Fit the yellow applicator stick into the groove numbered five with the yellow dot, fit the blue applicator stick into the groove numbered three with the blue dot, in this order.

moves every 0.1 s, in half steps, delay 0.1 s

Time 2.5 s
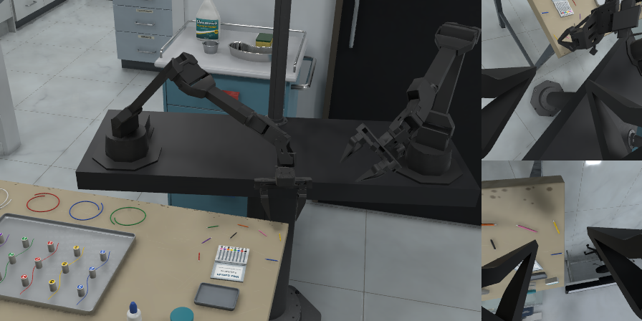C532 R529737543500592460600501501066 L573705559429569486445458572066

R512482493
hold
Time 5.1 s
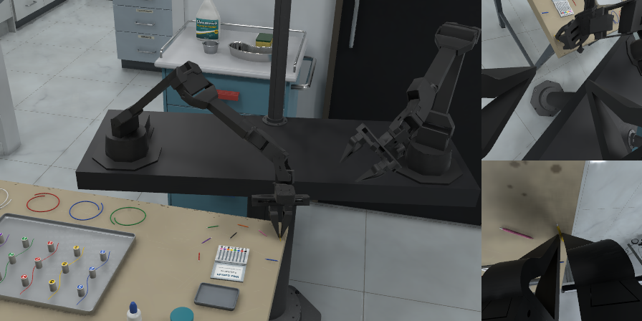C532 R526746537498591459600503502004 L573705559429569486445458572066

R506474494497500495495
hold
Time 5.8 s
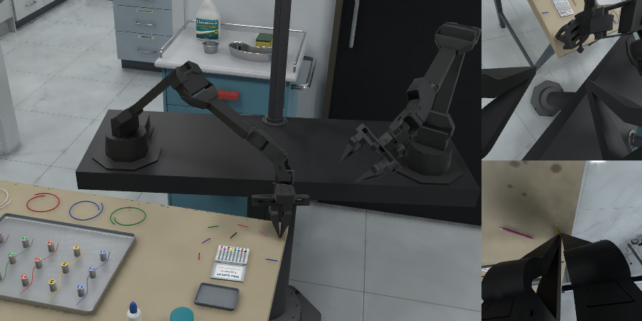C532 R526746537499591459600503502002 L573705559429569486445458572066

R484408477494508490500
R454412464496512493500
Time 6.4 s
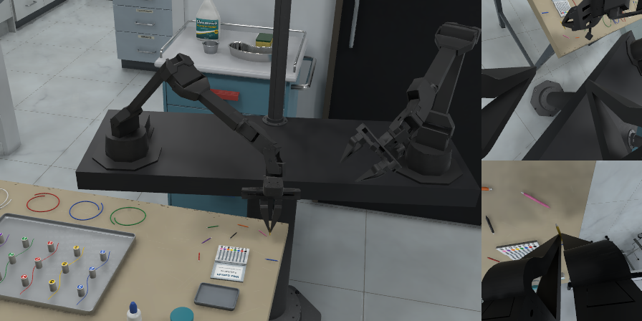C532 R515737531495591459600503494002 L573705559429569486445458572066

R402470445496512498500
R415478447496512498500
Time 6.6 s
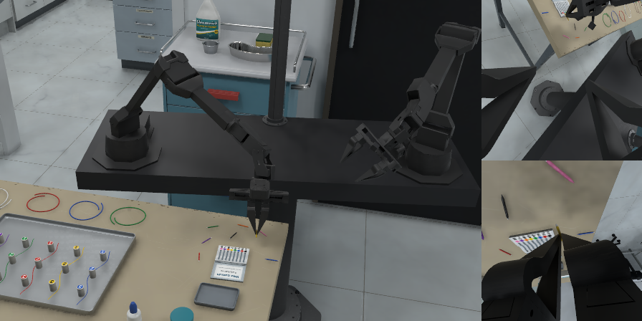C532 R506737527492592461599505490002 L573705559429569486445458572066

R428484447496510498500
R447486452496510498500
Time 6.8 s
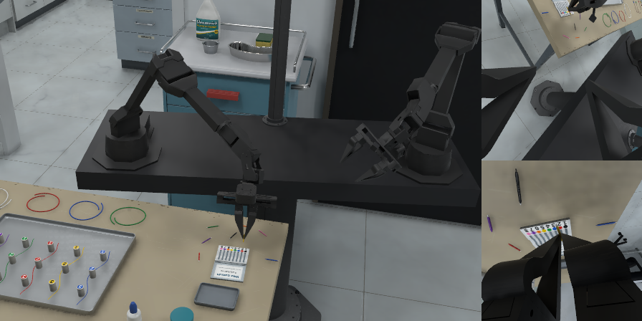C532 R499738524490592462599505487002 L573705559429569486445458572066

R466484460495508496500
R482484473
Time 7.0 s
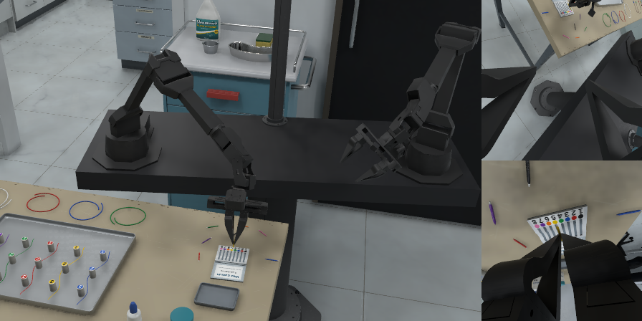C532 R494739520488592462599506484002 L573705559429569486445458572066

hold
hold
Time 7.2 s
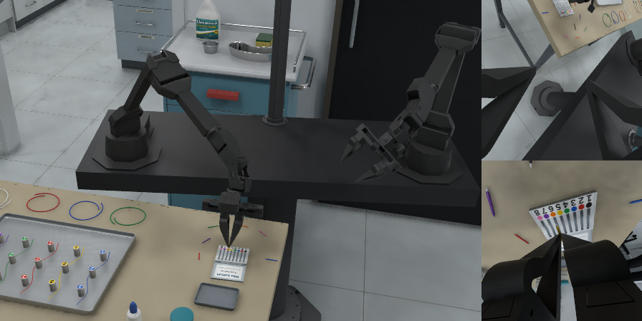C532 R492739518489592462598505482002 L573705559429569486445458572066

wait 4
R504492491
R506500490
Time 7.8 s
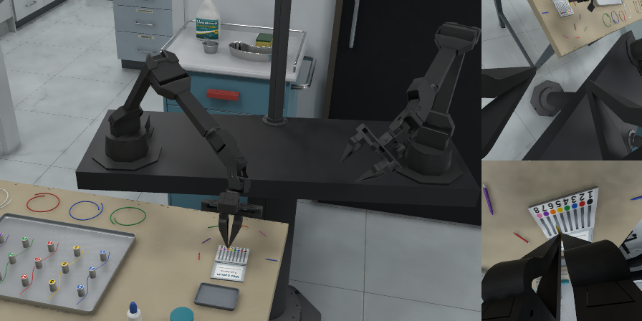C532 R492739518489592462598505482002 L573705559429569486445458572066

R506508487
R508510486
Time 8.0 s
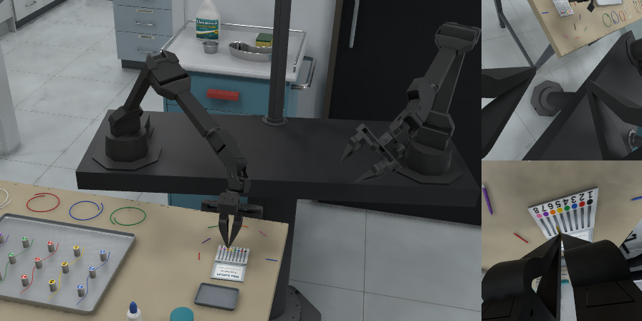C532 R492740518489592462598505483002 L573705559429569486445458572066

R509504483
R511498482
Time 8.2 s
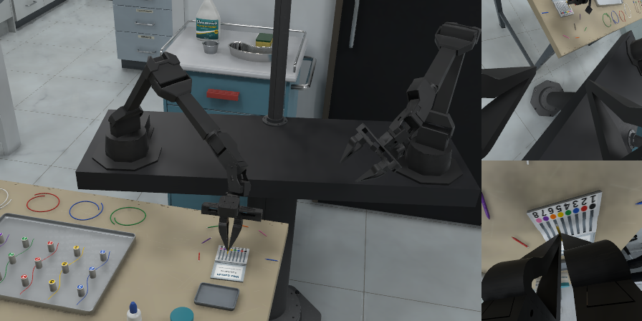C532 R493742518488592462598505483002 L573705559429569486445458572066

R509492483
R507490484
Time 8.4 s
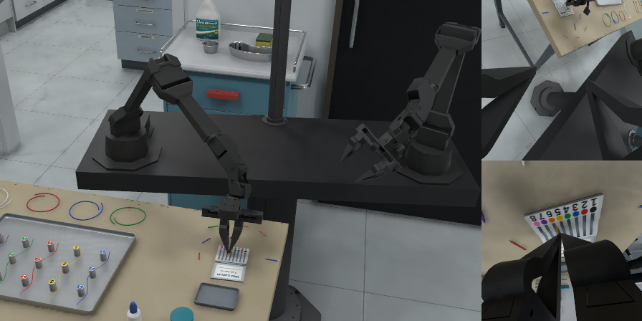C532 R493743518488592462598505483002 L573705559429569486445458572066

hold
hold
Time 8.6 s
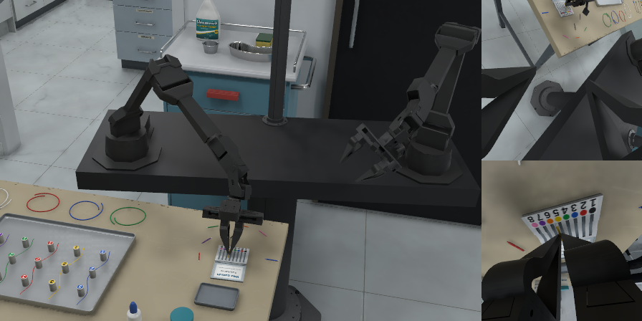C532 R493744517488592462598505483002 L573705559429569486445458572066

R506484487
hold
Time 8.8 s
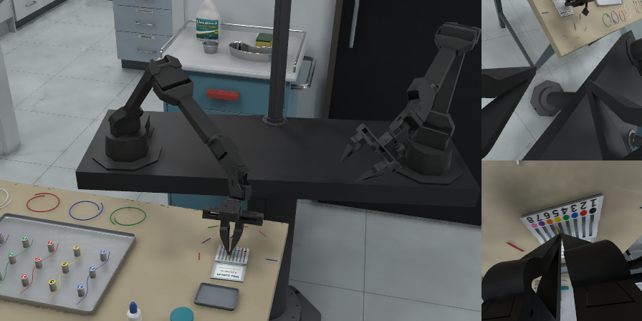C532 R493744517489592462598505483002 L573705559429569486445458572066

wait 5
R503486489
R501488490
R500492491
R500494491
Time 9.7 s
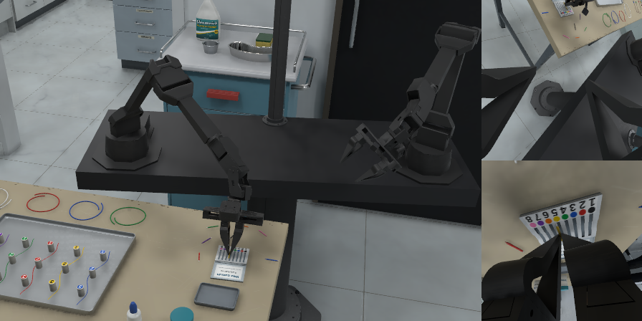C532 R493744517489592462598505483002 L573705559429569486445458572066

hold
hold
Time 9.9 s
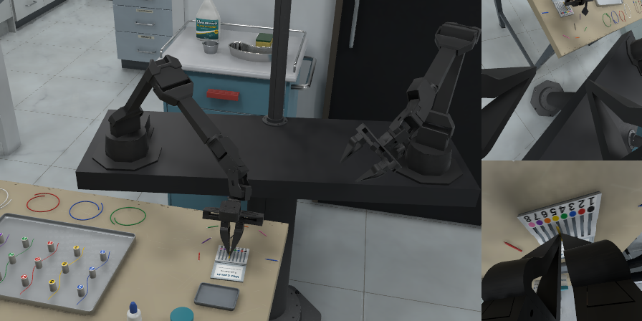C532 R493744517489592461598504483002 L573705559429569486445458572066

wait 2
R499494494
hold
R499496494
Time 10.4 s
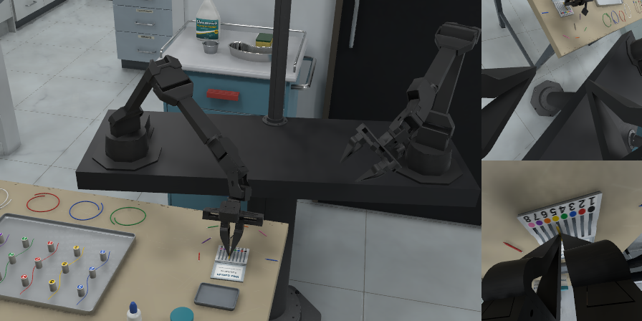C532 R493744517489592461598504483002 L573705559429569486445458572066

R499496494
hold
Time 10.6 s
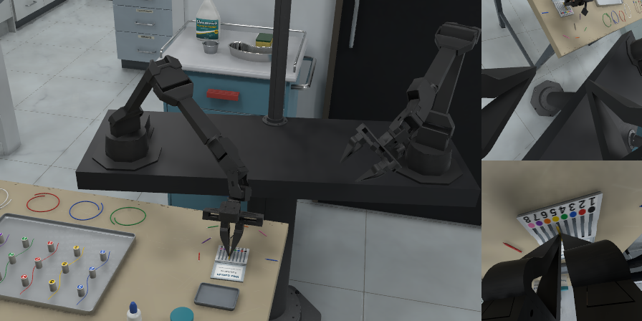C532 R493744517489591461598504483002 L573705559429569486445458572066

hold
R502496499
R503494501
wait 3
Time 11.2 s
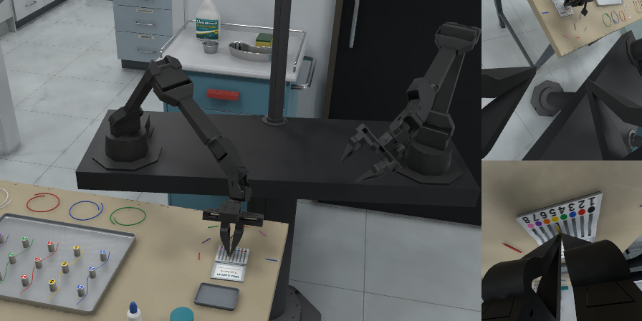C532 R493744517489591461598504482002 L573705559429569486445458572066

R505494501
hold
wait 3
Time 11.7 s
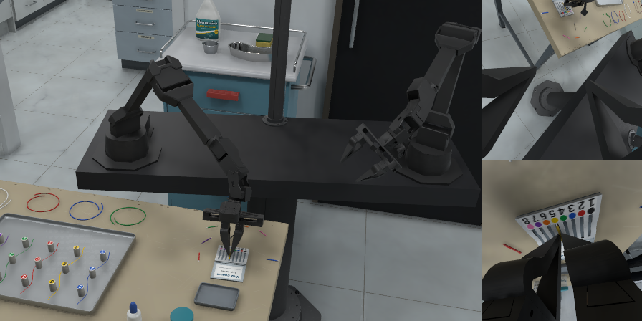C532 R493745517489591461598504482002 L573705559429569486445458572066

hold
R504492500498500501510
R504492500498500501507
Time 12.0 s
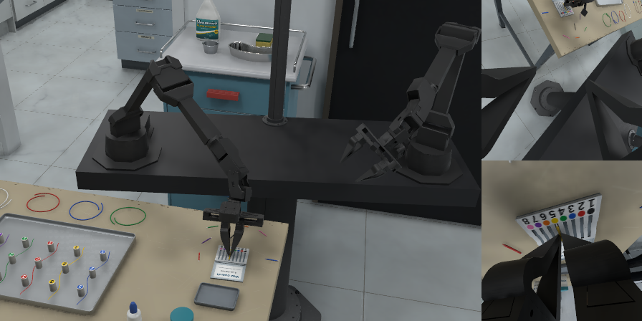C532 R493745517489591461598504482003 L573705559429569486445458572066

hold
hold
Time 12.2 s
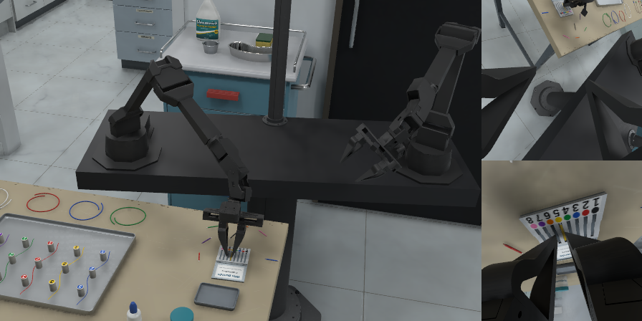C532 R493745517488591461598505482008 L573705559429569486445458572066

hold
hold
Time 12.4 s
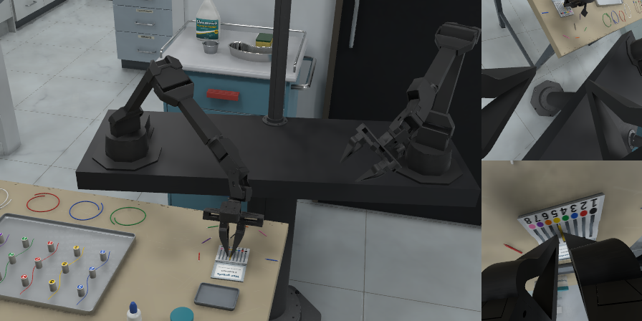C532 R493745517488591461598505482008 L573705559429569486445458572066

R510466494494500494500
R516442488492496491500
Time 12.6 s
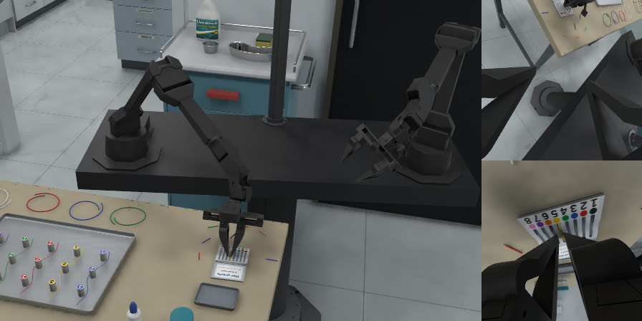C532 R493745517488591461598505482008 L573705559429569486445458572066

R521432488491484489500
R525424488491468489500
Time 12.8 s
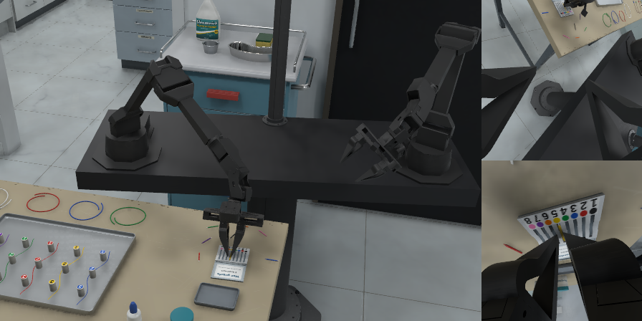C532 R494744517489591461598505483008 L573705559429569486445458572066

R531424489491448489500
R536432491494434490507
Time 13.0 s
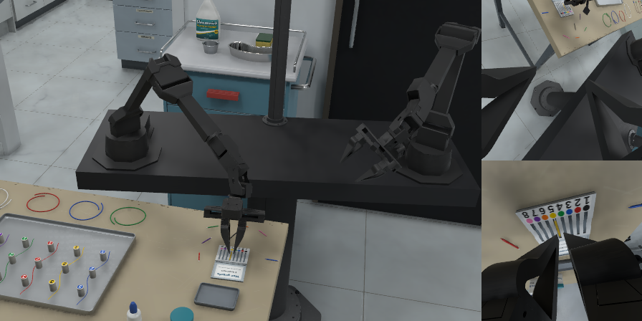C532 R496741517494591459600503493008 L573705559429569486445458572066

R544436493496424489500
R553440495496422489507
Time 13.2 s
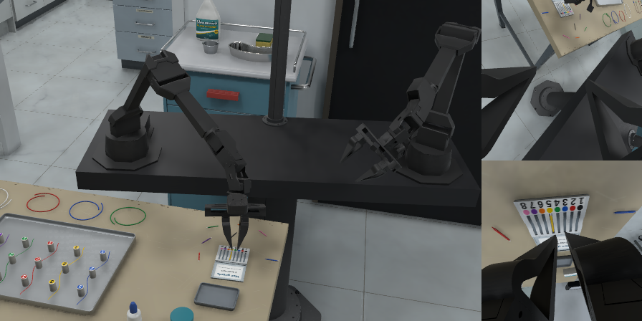C532 R498739517503592460599503514015 L573705559429569486445458572066

R559446499498422488500
R563452501498422488507
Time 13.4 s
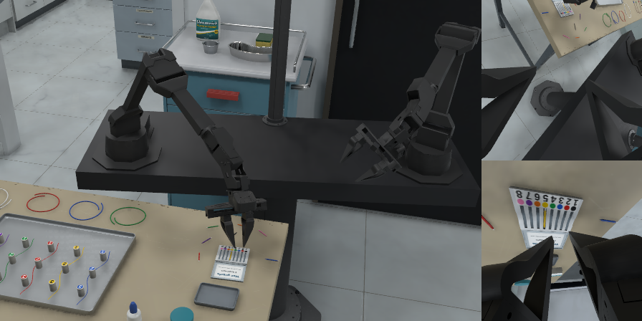C532 R502738517513592463593502537022 L573705559429569486445458572066

R568454498497422486500
R569466495498422488506
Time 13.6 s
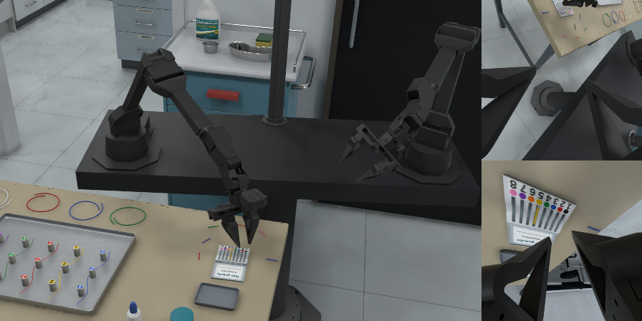C532 R506736519522592468581500558029 L573705559429569486445458572066

R566484495501422490500
R560500496503424494507
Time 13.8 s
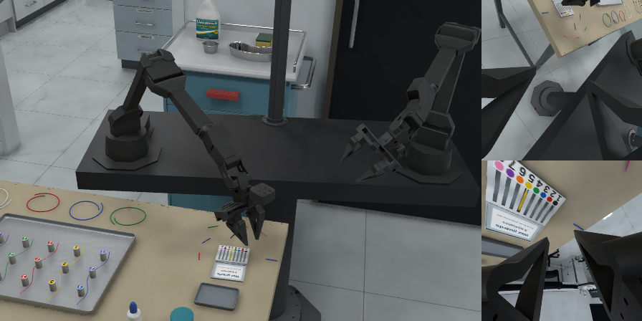C532 R511735519531591474565499576035 L573705559429569486445458572066

R553504495503430494500
R544504493502438492500
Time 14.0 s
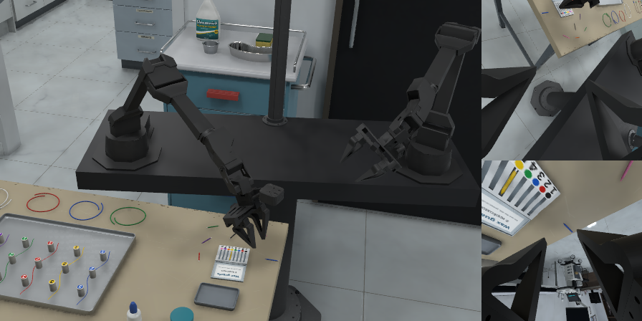C532 R515736519536592483546498589042 L573705559429569486445458572066

R534502492501452493500
R525498491501464495500
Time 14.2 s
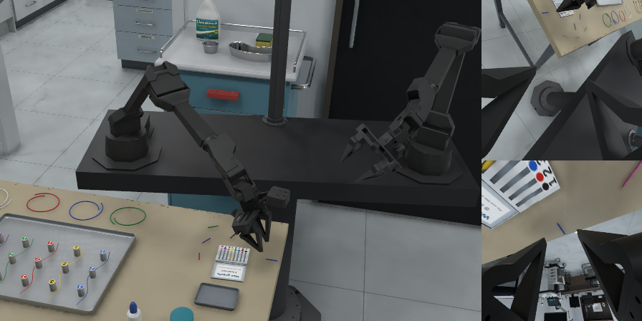C532 R519738519539591491529497596042 L573705559429569486445458572066

R516492488500480496500
hold
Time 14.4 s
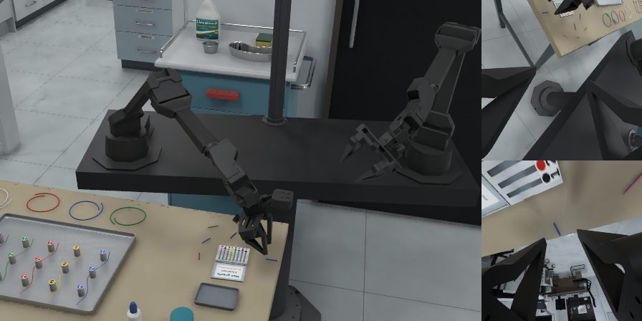C532 R520740519540591496520495598042 L573705559429569486445458572066

hold
hold
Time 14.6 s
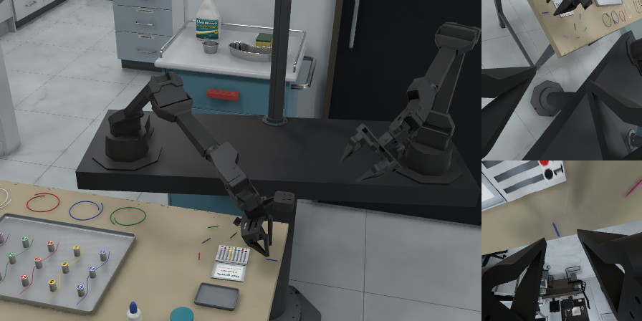C532 R521740519541591498517495598042 L573705559429569486445458572066

hold
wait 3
R513488486494500494481
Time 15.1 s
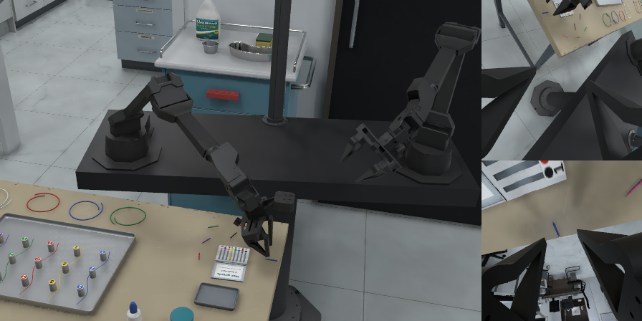C532 R521740519541591498517495598042 L573705559429569486445458572066

R520496482494502494471
R525502479
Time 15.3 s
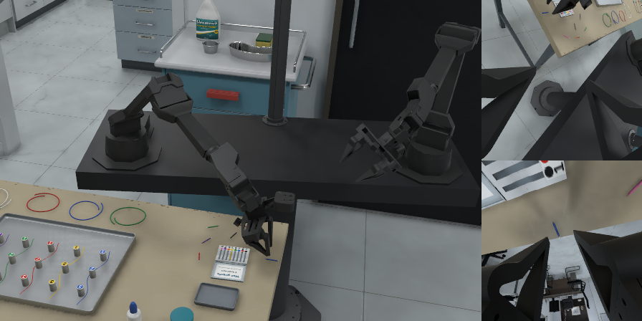C532 R521741518541591497517495598013 L573705559429569486445458572066

R526504481496502493500
R523502487
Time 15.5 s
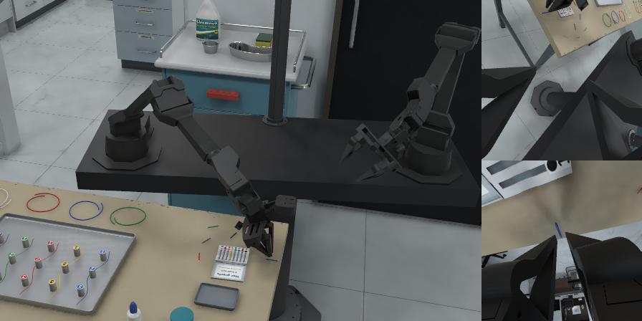C532 R522743517542591497518495598013 L573705559429569486445458572066

R520502491
R517498493
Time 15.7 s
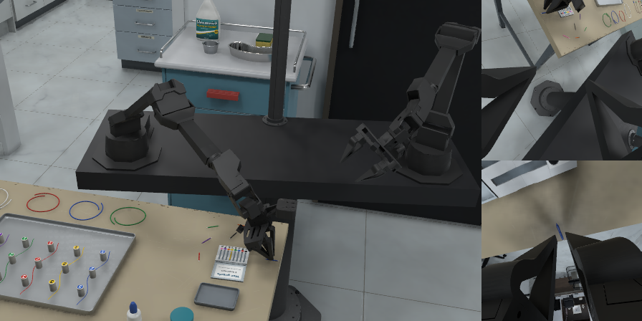C532 R523745517542591497518495598013 L573705559429569486445458572066

R514494492
R513492495
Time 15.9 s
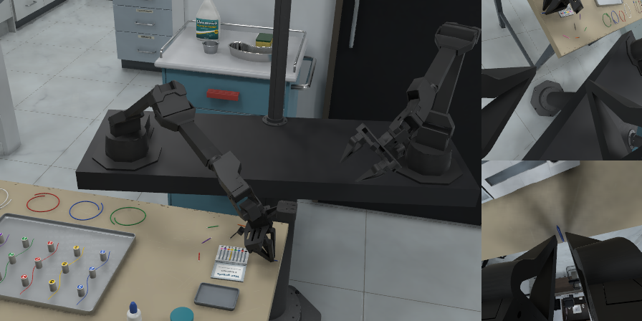C532 R523745517542591497519495598012 L573705559429569486445458572066

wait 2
R510482497
R507474496494500497500
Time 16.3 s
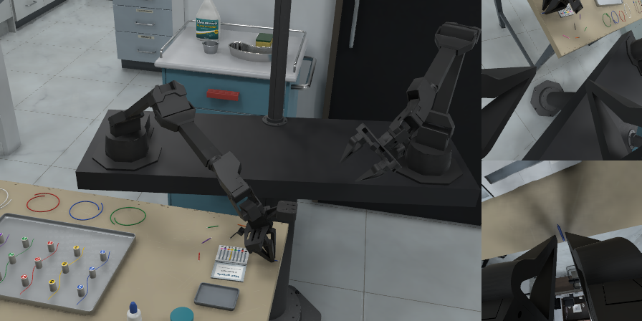C532 R523745516543590496519495598012 L573705559429569486445458572066

hold
hold
R507470496
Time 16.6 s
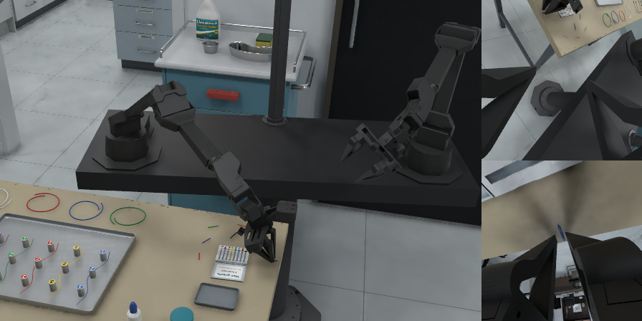C532 R523746516543590496519496598013 L573705559429569486445458572066

R508466493
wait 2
R508466493493498495495
hold
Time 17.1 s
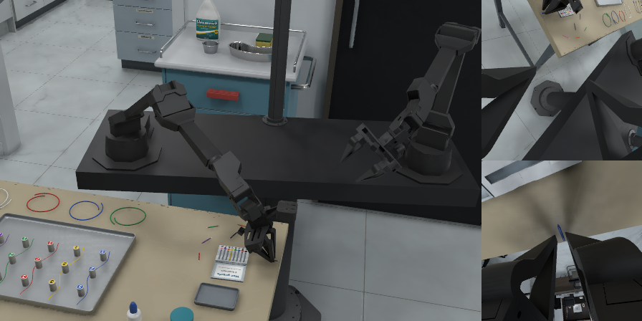C532 R523745516542590496519496598013 L573705559429569486445458572066

hold
hold
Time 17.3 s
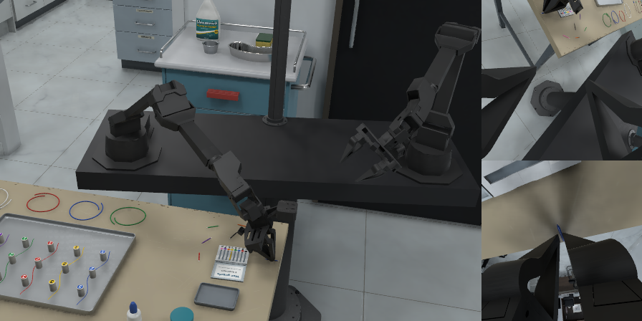C532 R523746516543590496518496598006 L573705559429569486445458572066

R507466492495500496494
hold
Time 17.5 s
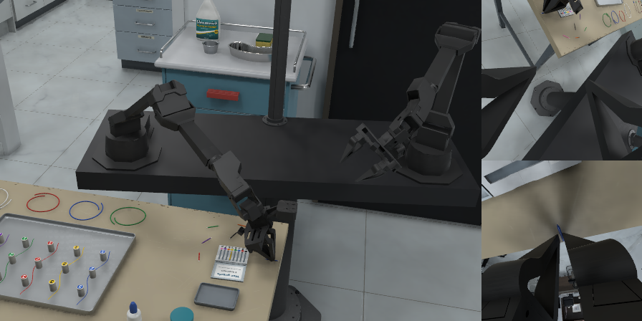C532 R523744516543590495518497598000 L573705559429569486445458572066

hold
R509474495
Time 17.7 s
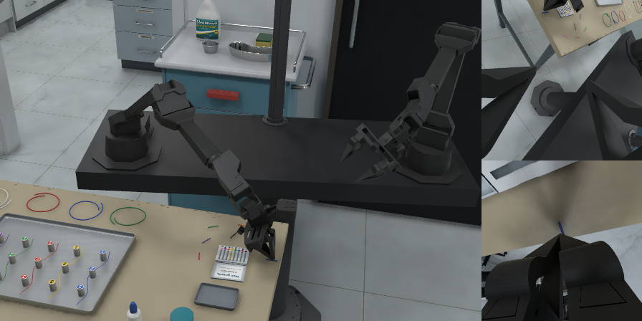C532 R523744516543590495518496598000 L573705559429569486445458572066

R509474495495500496500
hold
